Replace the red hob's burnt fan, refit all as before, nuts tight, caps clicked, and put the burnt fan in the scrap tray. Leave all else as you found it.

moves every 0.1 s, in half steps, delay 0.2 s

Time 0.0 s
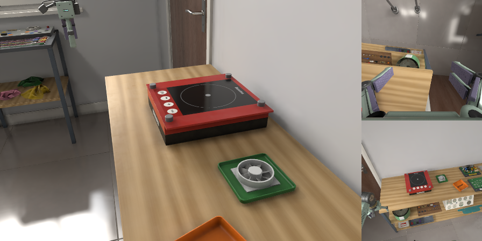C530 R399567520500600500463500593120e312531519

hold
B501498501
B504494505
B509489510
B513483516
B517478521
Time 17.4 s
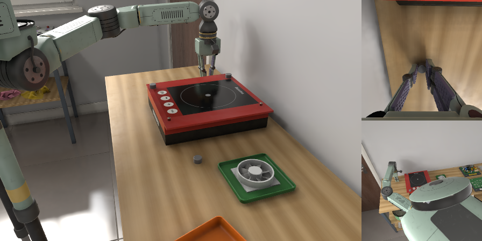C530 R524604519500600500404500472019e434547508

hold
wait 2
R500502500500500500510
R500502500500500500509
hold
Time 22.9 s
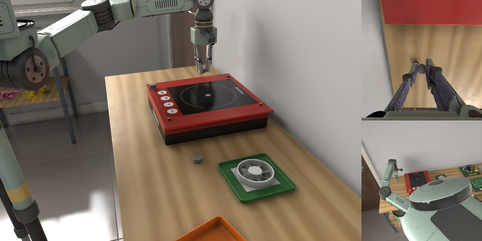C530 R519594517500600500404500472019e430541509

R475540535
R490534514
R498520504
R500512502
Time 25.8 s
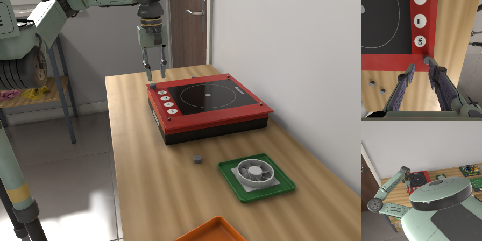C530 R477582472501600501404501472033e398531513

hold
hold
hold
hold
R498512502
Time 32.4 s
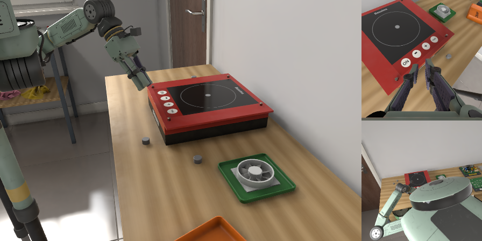C530 R471581456554575461454487412016e365571511

R496492576452472491500
R494492576450474491500
R494492574450476493500
R494492570452480495500
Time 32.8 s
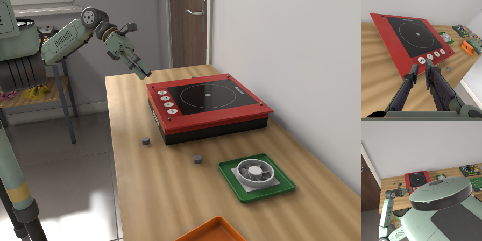C530 R470579472568555451471459413016e352591499

R496494556462484495500
R497498534476490497500
R498500514
R500500504498498500500
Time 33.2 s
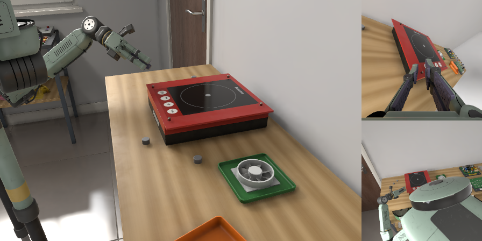C530 R469578486577536447480435427016e349602491

hold
hold
hold
R500510500486498504500
R500520500468494507500
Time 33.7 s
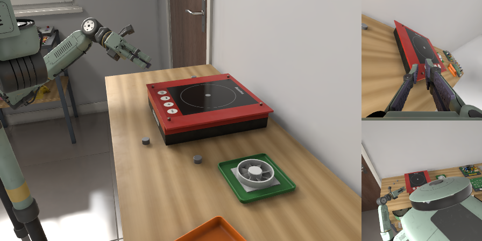C530 R468578487578534447480433428016e349604490

R500530500450492509500
R500536502438490512500
R500540502434488514500
R500542502434488514500
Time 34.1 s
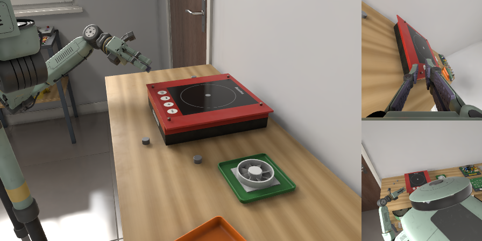C530 R468581487578526444486419443016e349608486

R502540498442490512500
R510536496450492511500
R524528485468494507500
R539516475
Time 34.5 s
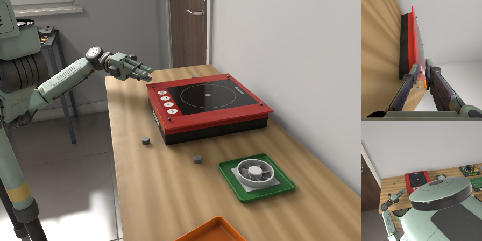C530 R469590487582506443497401485016e348618475

R543508469
R537504473500500500484
R522500485500500500500
hold
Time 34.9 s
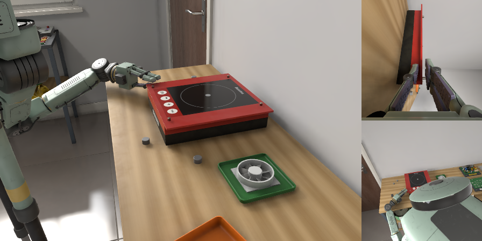C530 R476594482583500444500400500016e351622473

hold
hold
hold
hold
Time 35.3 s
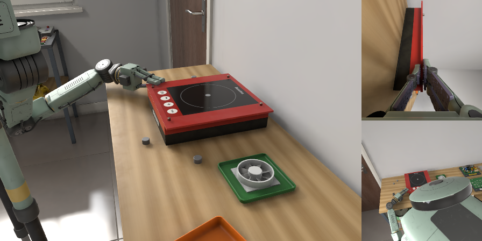C530 R479594480583500444500400500005e352622474

hold
hold
hold
hold
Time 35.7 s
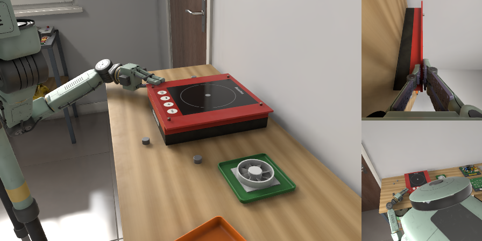C530 R478594480583500444500400500005e352622474

hold
R500496500496500498500
R500490500494500494500
R500482498494500494500e510514490
R500474498494500496500
R500462498494500494500
R500452500
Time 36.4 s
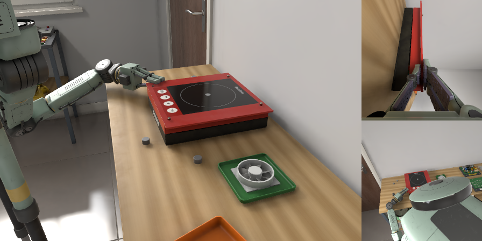C530 R478593480583499444499400501005e353623474

R500452500
R498462500
R500478500
hold
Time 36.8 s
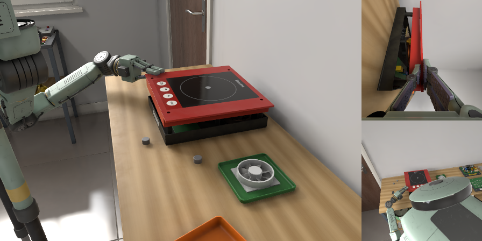C530 R479584480583499444499400502005e352619478

hold
R498498500494500492500
hold
R500496500492500492500
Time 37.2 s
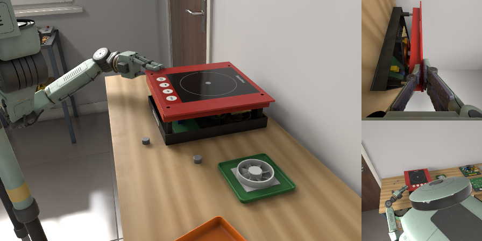C530 R479582480583498444499400502005e353619479

hold
hold
hold
R496484504
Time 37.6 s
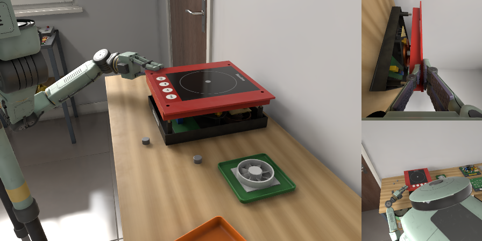C530 R478582480583496444497400504005e353620478

R488472510494498492500
R471474527
R453484545494496494500
R442494556496494494500
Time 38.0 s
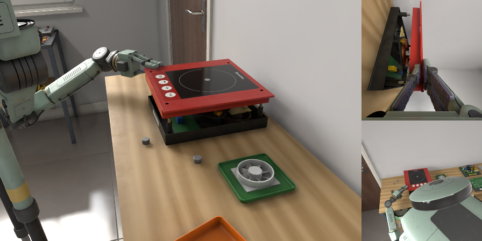C530 R477579481583496444497400504005e353619479

R438498560496492494500
R440498558496494494500
R438498560496494496500
R438498560496494494500
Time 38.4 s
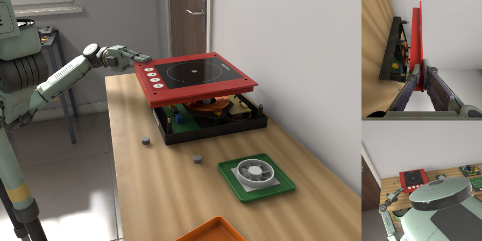C530 R466578491584495447496400504005e348618475

R440498558496494494500
R440498558496494494500
R440498558494492494500
R440496560494492494500
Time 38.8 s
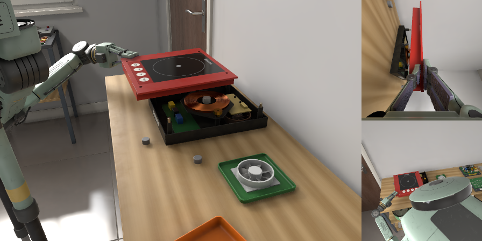C530 R453578504586495449496400504005e344615474

R438498560496494494500
R438498560496494494500
R440498558496494494500
R438498560496492494500
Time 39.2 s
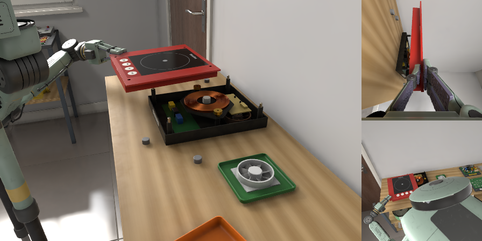C530 R440578516588494453496400504005e341612474

R438498560
R442500558496494494500
R444502556496494494500
R459518543
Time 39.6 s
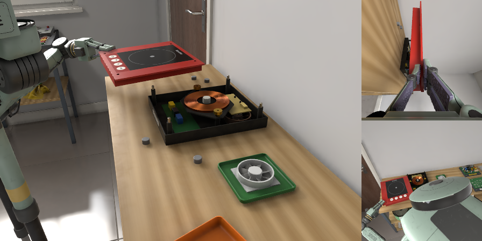C530 R428578529590494456496400504005e339608476

R471534527496496494500
R488550510
R498556504
R502556500
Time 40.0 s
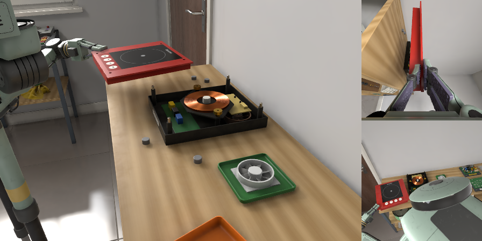C530 R418582538591494458495400504005e339606479

R502554500
R500550498
R500544498
R500532500498500496500
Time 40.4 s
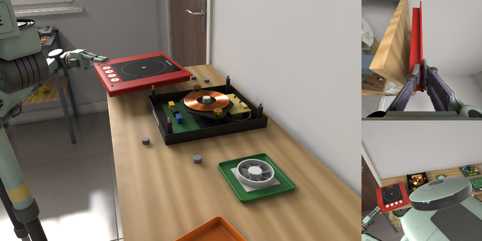C530 R418594538591494459495400504005e341610477

R500522500500500498500
R500510500500500500500
R500508498502500502500
R500504498502500502500
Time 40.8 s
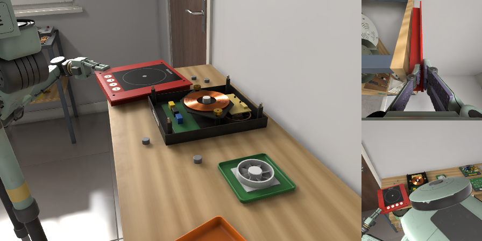C530 R418602538591495459496400503005e342613476

hold
hold
R500498500496500496500
hold
hold
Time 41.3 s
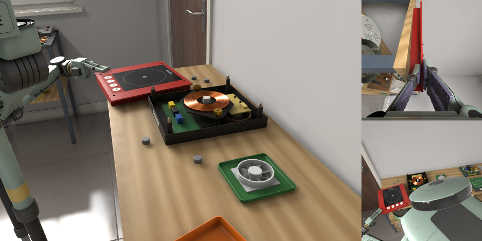C530 R418603538591497459498400501005e342612476

hold
R500498500496500496500
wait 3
R500498500498500496510
R500500500500500500500
hold
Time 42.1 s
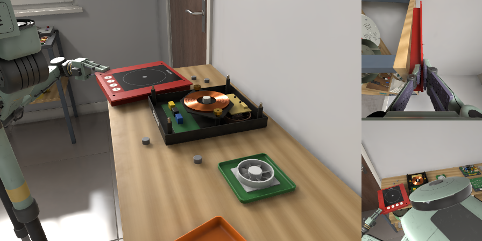C530 R418603538591497459497400502005e342613475

hold
hold
R486502506502500504500
R464502515504500504500
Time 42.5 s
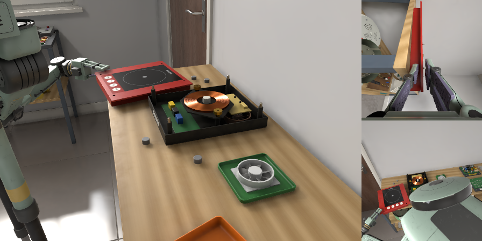C530 R418603538591497459497400502016e342613476

R449500523
R449502525
R463486519512500496500
R484462508530500487500
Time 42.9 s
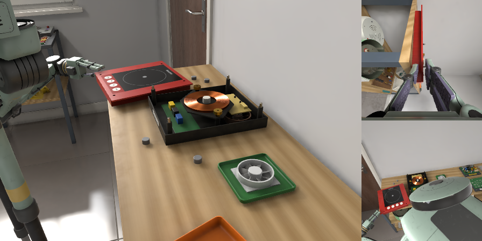C530 R410603541591499459499400500016e341610477

R508440492551506479500
R529430481565514474519
R551440465575526472500
R572462450577536472500
